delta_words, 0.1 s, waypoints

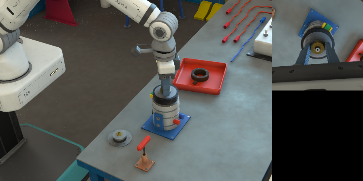R 43 818 1062, 0 100 0, -7 0 100, 36. Camera 971, -4 61 79, 100 6 0

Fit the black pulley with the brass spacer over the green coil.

R up 1 tipaway 0 open 19
